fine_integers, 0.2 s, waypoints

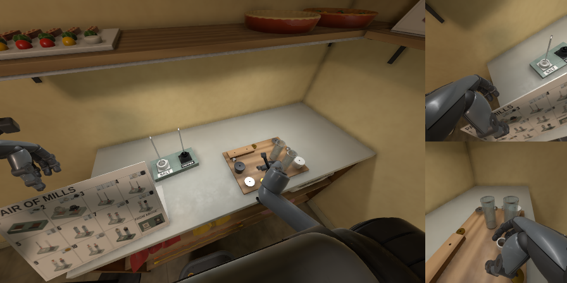R 435 -379 74, 62 13 -78, 6 -99 -11, 27, tips 16 16 123, 26 76 125, 6 44 75, -13 40 66. L 433 356 337, -34 -9 -94, -90 -26 35, 59, tips 17 -9 124, 27 -85 125, 6 -85 125, -16 -85 121. Base. Head -16 47. Camera 127 -22 678, 66 -19 -73, -28 -96 0
43500,-37908,7447,-28471,-321,-9888,2734,1620,1625,12319,2620,7620,12484,560,4398,7472,-1311,4029,6644,43324,35578,33650,22738,-17131,-3206,5942,1657,-878,12386,2699,-8451,12481,560,-8489,12465,-1601,-8500,12068,0,0,0,-2797,8202

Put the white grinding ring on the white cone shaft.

40612,-40720,6447,-29027,3842,-10498,2750,1627,1600,12320,2612,7631,12483,560,4385,7421,-1333,4037,6582,43390,35519,33667,22735,-17135,-3198,5910,1665,-854,12384,2706,-8470,12481,560,-8509,12468,-1612,-8519,12069,12,0,-1,-2793,8201
